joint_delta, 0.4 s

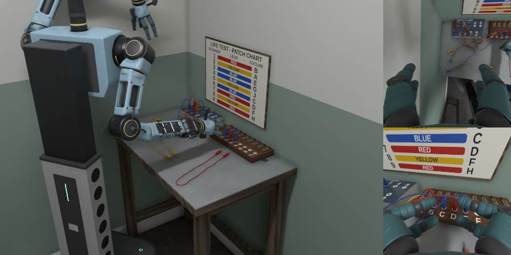R joints -35 -4 26 110 56 -4 44, 383 -453 107, 88 -39 -28, -40 -91 2, 30, tips 19 -24 109, 19 22 109, -19 23 109, -19 -23 109. L joints 155 -7 -126 80 -32 71 -64, 444 -60 501, 29 2 -96, -51 -84 -17, 112, tips 19 66 131, 19 -66 131, -19 -66 131, -19 66 131. Torso joints 795. Base. Camera -1132 -926 853, 84 34 -43, 37 -93 -2

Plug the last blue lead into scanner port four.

R402691444674466310457500t500500500i500501500m500500500r500500501 L499499499499499499500500 B500500500
